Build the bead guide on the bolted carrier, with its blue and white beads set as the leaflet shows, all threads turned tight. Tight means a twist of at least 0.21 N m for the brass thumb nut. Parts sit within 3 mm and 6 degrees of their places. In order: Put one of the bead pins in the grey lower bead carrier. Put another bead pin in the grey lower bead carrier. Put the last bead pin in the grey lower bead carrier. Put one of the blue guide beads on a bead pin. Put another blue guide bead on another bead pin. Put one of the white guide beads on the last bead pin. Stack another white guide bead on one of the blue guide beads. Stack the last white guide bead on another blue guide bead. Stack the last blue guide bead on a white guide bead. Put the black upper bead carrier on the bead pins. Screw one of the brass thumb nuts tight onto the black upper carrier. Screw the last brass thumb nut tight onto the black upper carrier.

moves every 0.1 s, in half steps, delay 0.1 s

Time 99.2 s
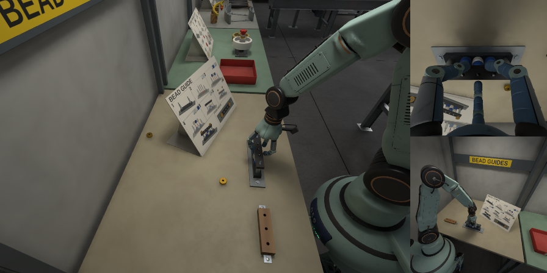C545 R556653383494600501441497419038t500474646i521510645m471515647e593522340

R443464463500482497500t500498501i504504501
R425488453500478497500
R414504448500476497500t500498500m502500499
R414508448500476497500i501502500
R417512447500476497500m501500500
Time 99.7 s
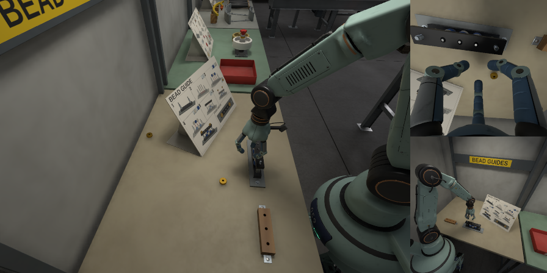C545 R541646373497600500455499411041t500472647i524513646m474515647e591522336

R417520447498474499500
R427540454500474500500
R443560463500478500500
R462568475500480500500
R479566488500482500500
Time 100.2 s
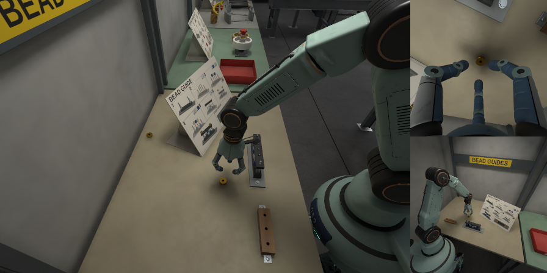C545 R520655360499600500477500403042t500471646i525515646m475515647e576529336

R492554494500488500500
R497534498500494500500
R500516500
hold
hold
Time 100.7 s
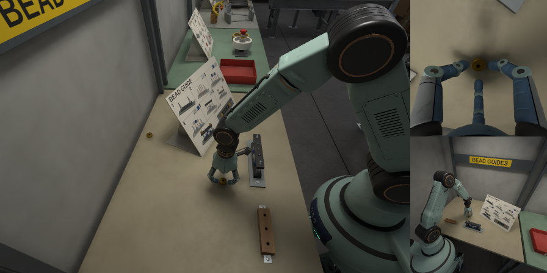C545 R517667358500600500487500401042t500471646i525515646m475515647e567535338

R500500500
R500504500
R500508500
R499510502
R500510500
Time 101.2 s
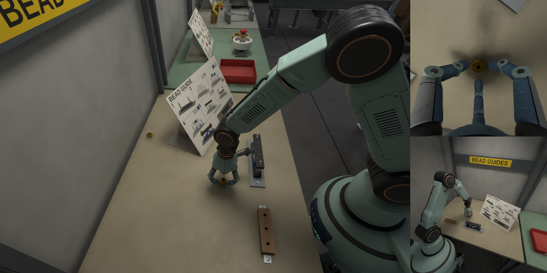C545 R517669358500600500487500401042t500471646i525515646m475515647e566536339

R500510500
R500510500
R500510500
R500510500
R500510500
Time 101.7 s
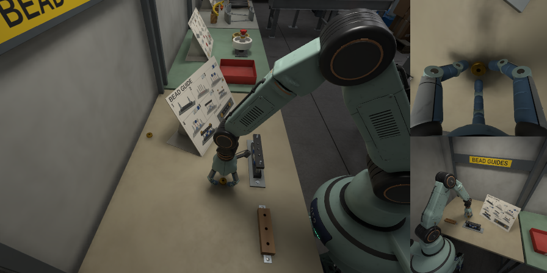C545 R517671358500600500487500401042t500471646i525515646m475515647e564537339

R500510500
R500508500
hold
hold
Rt500502500i499499500m503498499
Rt500505500i497498500m505497499
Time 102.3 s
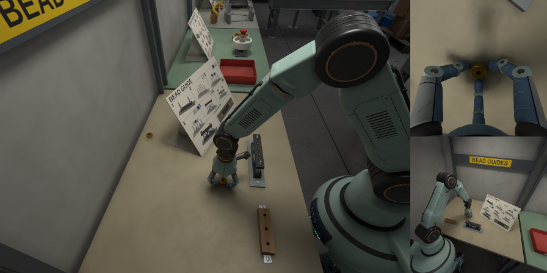C545 R517673358500600500487500401042t500471646i525515646m475515647e563539340

Rm504497500
Rt500505500i497498500m504498500
Rt500505500i497498500m504498500
Rt500505500i497498500m504498500
Rt500505500i497498500m504498500
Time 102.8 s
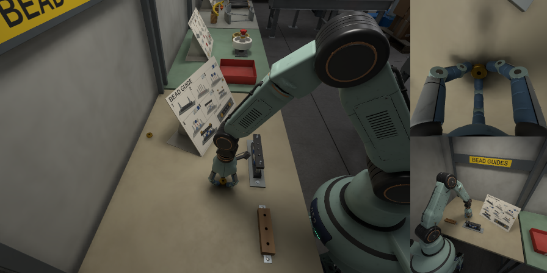C545 R517673358500600500487500401029t500479647i521512646m481511646e563539340

Rt500499500i499499500m499500500
Rt500503498i496498498m504497498
Rt500506497i492495496m508495496
Rt500509497i490494496m511494495
R500486500t500508497
R502466501500498500500
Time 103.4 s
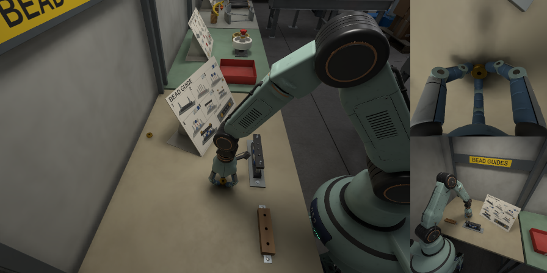C545 R517673358500600500487500401025t500480646i519511646m483510646e563539340

R515440503500492500500t500505498i494496497m507496497
R530418507500486500500
R553414512500482500500t500506497i493496496m508495496
R574424517500480500500t500507497i492495496m509495496
R587440519500480500500i491495496m510495495
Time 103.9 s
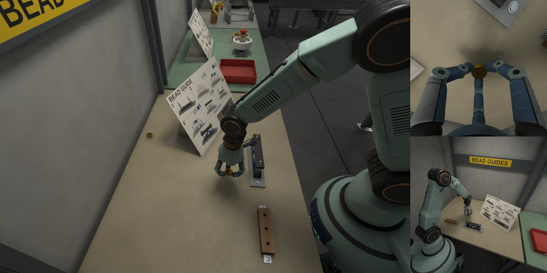C545 R524656360499600500496500400025t500480646i519511646m483510646e577528336

R595452522500480497500
R591466521500482497500
R580478519501484498500
R559494514501488498500
R534510507500494497500
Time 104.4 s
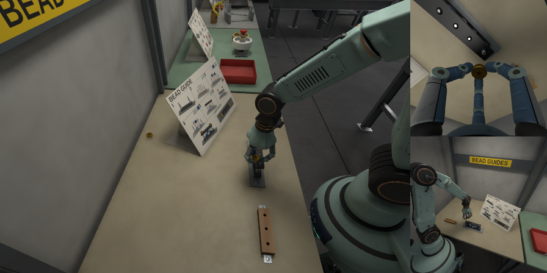C545 R548644365499600500513500401025t500480646i519511646m483510646e598519330

R515512503
Ri492495497m508495496
Rt500505498i495496498m506496497
R500500500
hold
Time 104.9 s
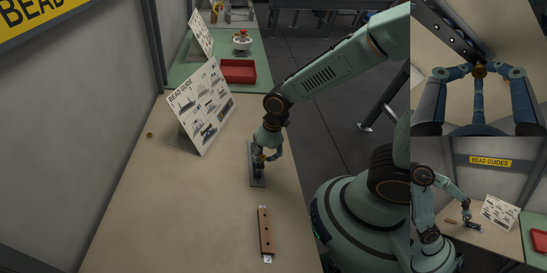C545 R552646366500600500516500401025t500480646i519511646m483510646e599519330

R499504502
R499508502
R499508502500498500500
R499508502
R500510500
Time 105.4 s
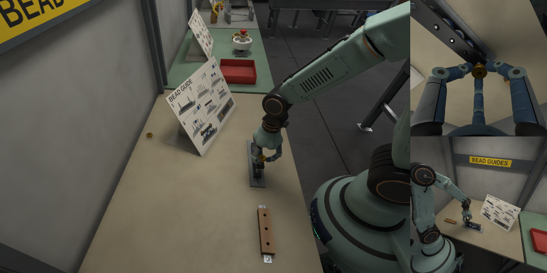C545 R552647366500600500517500401026t500480646i519511646m483510646e598519331

R500510500
R500510500
R500510500
R500510500
R500510500
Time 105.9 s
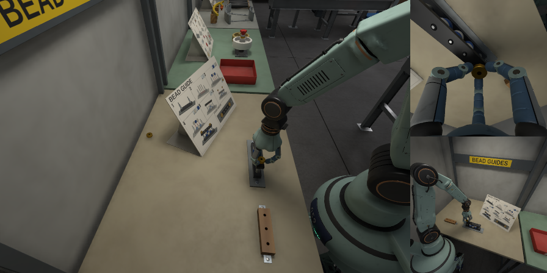C545 R552650366500600500517500401026t500480646i519511646m483510646e596520333

R500506500
Rt500506498i493496497m508496497
Ri491496496m509495496
Rt500507497i491495496m510495496
R500502500500502500500t500508497i491495496
R500502500500516500500t500509496i489494495m512493494
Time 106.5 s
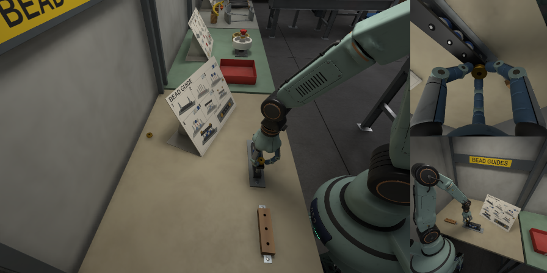C545 R552651366500600500517500401025t500481646i519511646m483510646e595520333

R500502500500538500500
R500502500500568500500
R500502500500596500500m511493495
R501502498500612500500
R501500498500616500500
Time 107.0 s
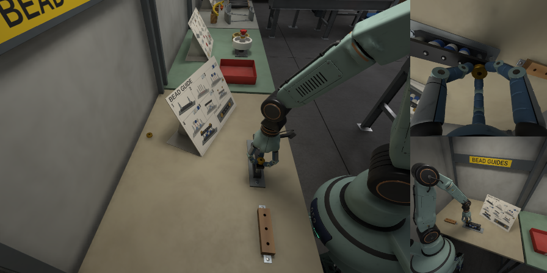C545 R552651367500600500460500409025t500481646i519510646m483510646e595520333

R500500500499616502500
R500502500499616502500
R498502499500616500500
R498500499500616500500
R498500499499614502500
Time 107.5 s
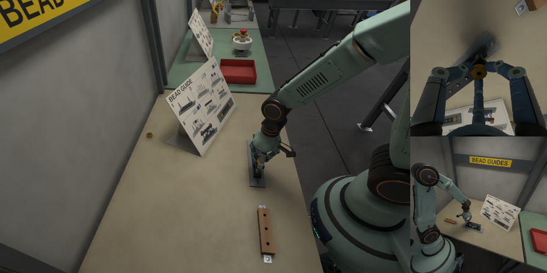C545 R552651366500600500400500493025t500480646i519510645m483510646e595520333

R498502499499616502500i489496496
R498500499499616502500
R498500499500614500500
R497502500500616500500
R497500500499616502500
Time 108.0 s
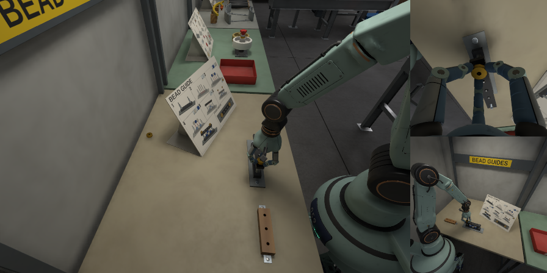C545 R552651366500600500438500578025t500480646i518511646m483510646e595520333

R499500502499614502500
R499502502500614500500
R499500502500614500500
R500500500500614500500
R500500500500614500500
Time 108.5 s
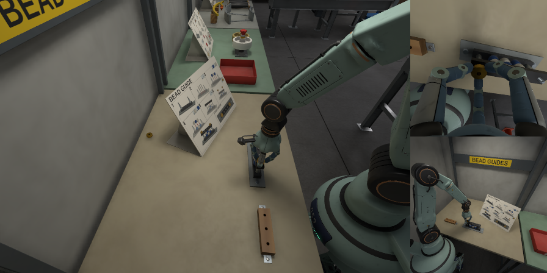C545 R552651366500600500550500587025t500480646i518511646m482510646e595520333

R499500502500614500500
R499500502502614501500
R500500500502616501500
R502500501499614502500
R502500501499612502500
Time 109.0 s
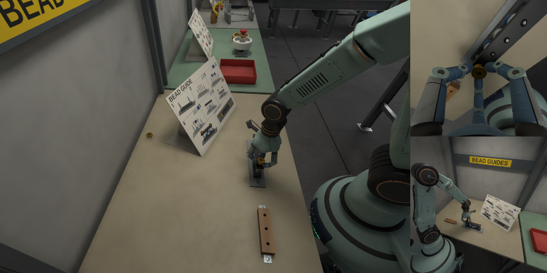C545 R552651366500600500600500498025t500480646i518511646m483510646e595520333

R502500501500582500500
R500500500500532500500i491494495m512494494
hold
hold
R502500501500494500500t500506498i493496498m508496497
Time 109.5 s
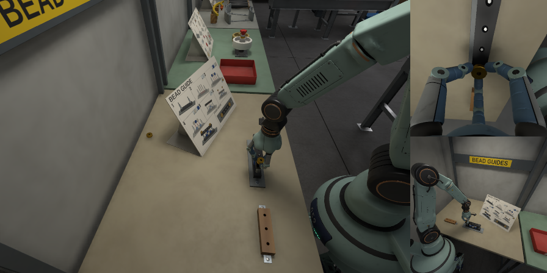C545 R552651366500600500588500452025t500480646i518510646m483510646e595520333

R502500501500482500500t500501500i498499500m502499500
R500500500501446498500t500499500i501501500m499501500
R500500500501410498500t500497500i503501500m497502500
R500500500500394500500t500497499i504501499m498502499
R500500500500388500500i503501500
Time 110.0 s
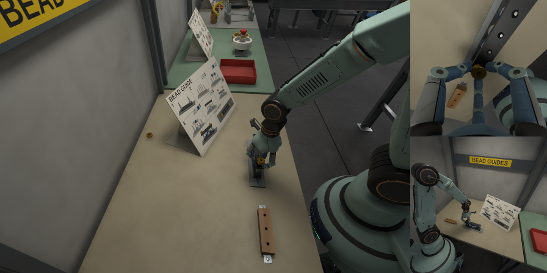C545 R552651366500600500599500489029t500478647i519512646m480510646e595520333

R500500500500390500500t500498500i501500500m499501500
R500500500500388500500i500500501m499501501
R500498500500388500500t500498501i500500501m499501501
R500498500500390500500m499501500
R500500500500388500500
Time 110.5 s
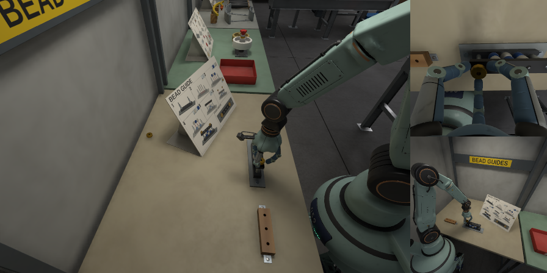C545 R552651366500600500551500586034t500475647i522512647m478512647e595520333

R500500500500390500500
R500500500500388500500i501500500
R500500500500388500500
R500500500501390498500
R500498500503388500500
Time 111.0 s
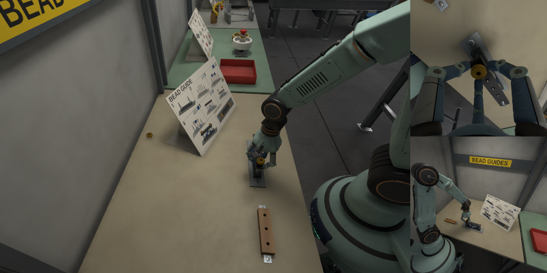C545 R552651366500600500451500587036t500474647i523512647m478513646e595520333

R500498500500390500500
R500500500500390500500
R500500500500388500500
R500500500500388500500
R500500500501390498500
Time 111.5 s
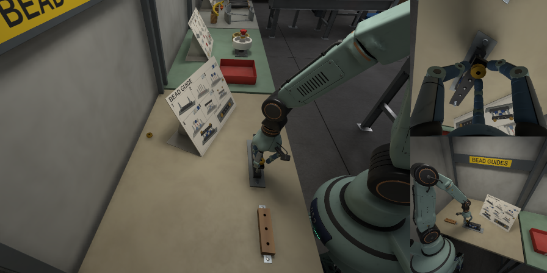C545 R552651366500600500400500501036t500474647i523513647m478513646e595520333

R500500500501388498500
R500500500500390500500
R500500500500390500500
R500500500500390500500
R500500500500390500500
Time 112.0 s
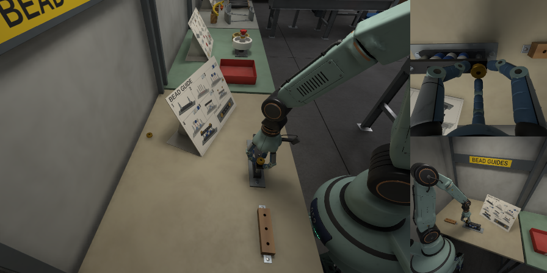C545 R552651366500600500440500420036t500474647i523513647m478513646e595520333

R500500500502388501500
R500500500503388500500
R500500500501388498500
R500500500500398500500
R500500500500438500500
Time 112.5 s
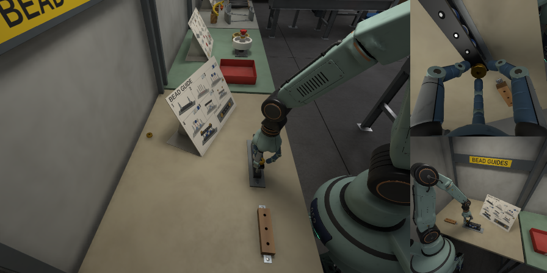C545 R552651366500600500548500412036t500474647i523513647m478513646e595520333

R502500501500478500500
R500500500
hold
Rt500505500i495498500m504498500
R500500500500504500500
R500500500500508500500t500506500i495498500
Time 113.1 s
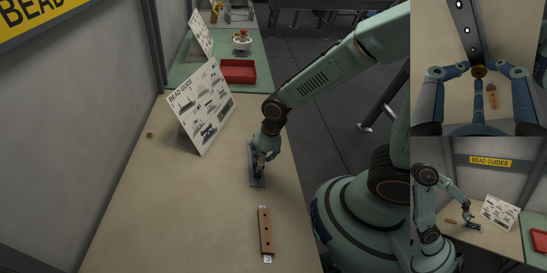C545 R552651366500600500564500423034t500475647i522512647m478512646e595520333

R500500500500512500500t500506500i495497500m504498500
R500500500500522500500t500500499i499500499m504498500
R500500500500556500500t500503498i496498498m503498499
R501500498500590500500t500507496i491495495m507495496
R500500500500608500500t500511496i486493494m511493494
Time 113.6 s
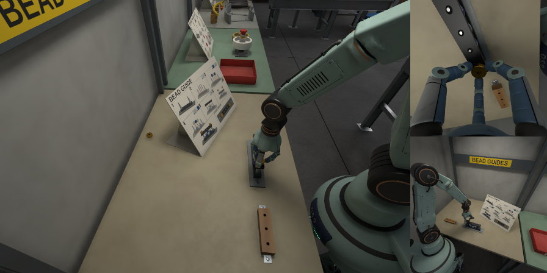C545 R552651366500600500543500410027t500479647i519511647m482511647e595520333

R500500500500610500500t500512496i486493494m511493494
R500500500499610502500t500511496
R500500500499610502500
R500500500500608500500
R500500500498612499500
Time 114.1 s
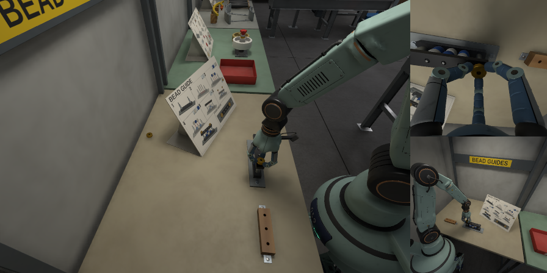C545 R552651366500600500446500416024t500480647i518510647m483510646e595520333

R500500500499612502500
R500500500499610502500
R498500499500612500500
R498500499500612500500
R500500500500612500500
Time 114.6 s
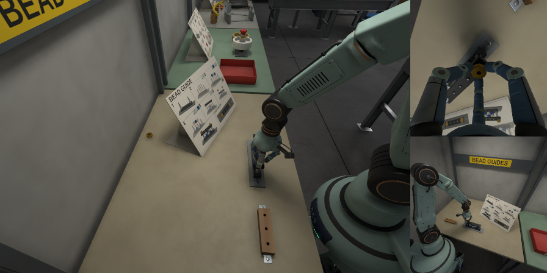C545 R552651366500600500400500503024t500480647i518510647m483510646e595520333

R500500500499610502500
R500500500499610502500
R500500500499610502500
R500500500500612500500
R500500500500608500500
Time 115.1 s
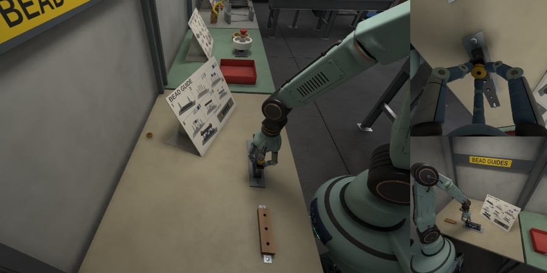C545 R552651366500600500453500588024t500480647i518510647m482510646e595520333

R500500500500610500500
R500500500499610502500
R500500500499610502500
R500500500500612500500
R500500500500612500500
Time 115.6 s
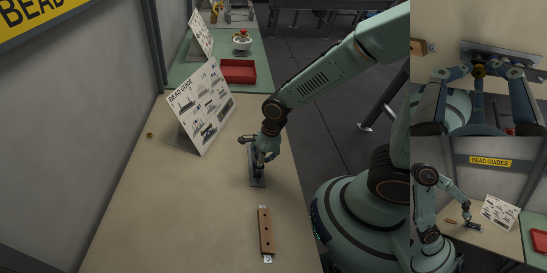C545 R552651366500600500551500586024t500480647i518510647m483510646e595520333

R500500500500610500500
R500500500500610500500
R500500500500610500500
R500500500500610500500m511492494
R500500500500602500500
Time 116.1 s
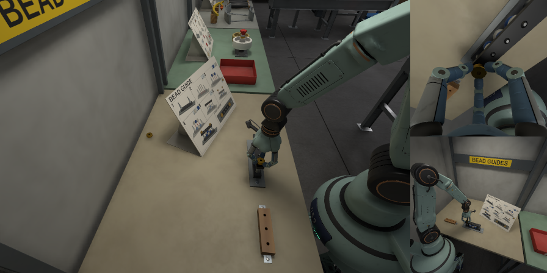C545 R552651366500600500600500500024t500480647i518510647m483510646e595520333

R500498500500566500500
R500498500500524500500
Rt500509496i490494495m509493495
Rt500507497i492495496m507494496
Rt500505498i494496497m505496497
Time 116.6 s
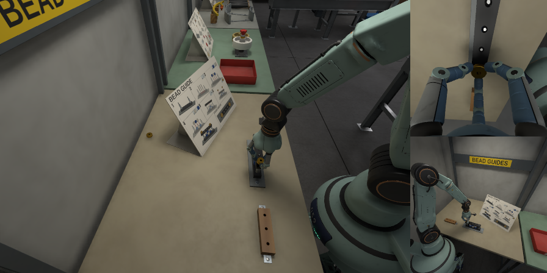C545 R552651366500600500588500452025t500480647i518510647m482510646e595520333

R500500500500494500500t500502499i498499499m502499499
R500500500500482500500t500499500i501500500m500501500
R500500500500446500500t500497500i503501500m498501500
R500500500500410500500t500495500i504502500m496503500
R501500498500392500500m497502500
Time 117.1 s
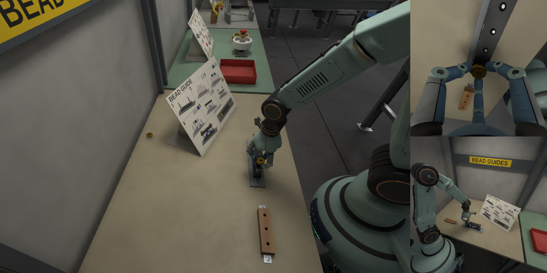C545 R552651366500600500598500479029t500478647i520512647m480511646e595520333

R500500500500388500500
R500500500500388500500
R500500500500388500500
R500500500500388500500
R500500500500388500500
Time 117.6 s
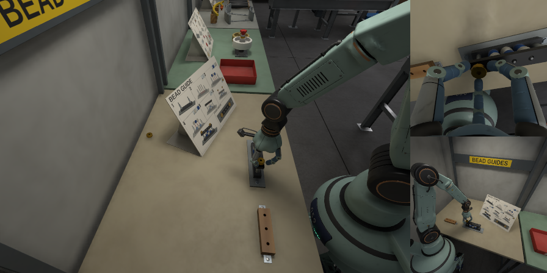C545 R552651366500600500575500567036t500474647i522513647m478513646e595520333

R500500500501388498500
R500500500501388498500
R500500500500388500500
R500500500500388500500
R500500500500388500500
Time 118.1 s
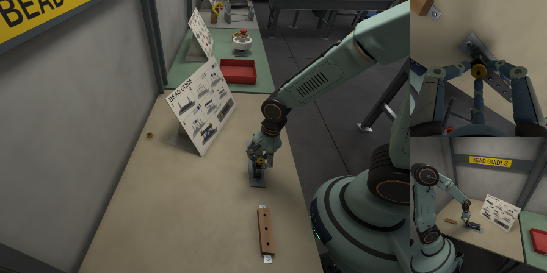C545 R552651366500600500470500595036t500474647i522513647m478513646e595520333

R500500500500388500500
R500500500500388500500
R500500500500388500500
R500500500501386498500
R500500500501388498500
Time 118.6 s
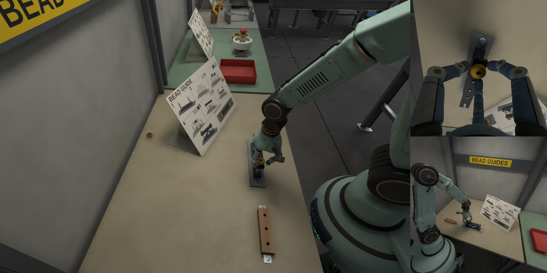C545 R552651366500600500402500521036t500474647i522513647m478513646e595520333

R500500500500388500500
R500500500500388500500
R500500500500390500500
R500500500500388500500
R500500500502390501500
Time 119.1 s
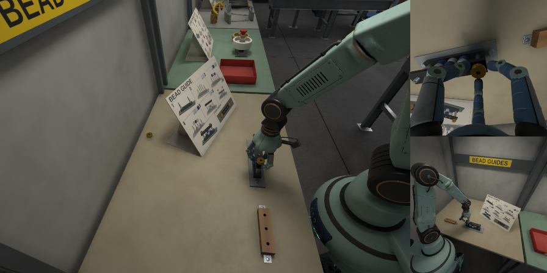C545 R552651366500600500426500433036t500474647i522513647m478513646e595520333

R500500500502388501500
R500500500501388498500
R500500500501390498500
R500500500500388500500
R500500500500396500500
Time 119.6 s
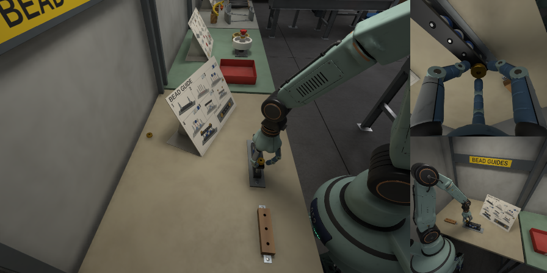C545 R552651366500600500521500402036t500474647i522513647m478513646e595520333

R502500501500434500500
R500500500500478500500
hold
hold
R500500500500504500500t500506500i495497500m504498501
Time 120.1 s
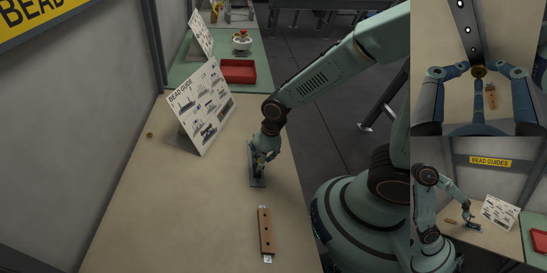C545 R552651366500600500565500424036t500474647i522513647m478513646e595520333

R500500500500508500500m504498501
R500500500500512500500t500506500i495497500m505497500
R500500500500522500500t500501499i495497499m506497499
R500500500500556500500i499499499m506497499
R500500500500592500500t500506498i494497497m505497498
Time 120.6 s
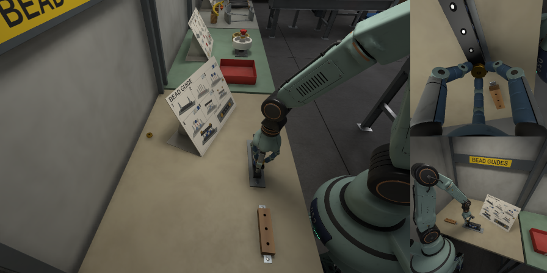C545 R552651366500600500552500415026t500479647i519510647m482511647e595520333

R500500500500608500500t500510497i489495495m508494495
R500500500500610500500t500512495i485494493m511491493
R500500500500612500500m512491493
R500500500500610500500
R500500500499612502500t500511496
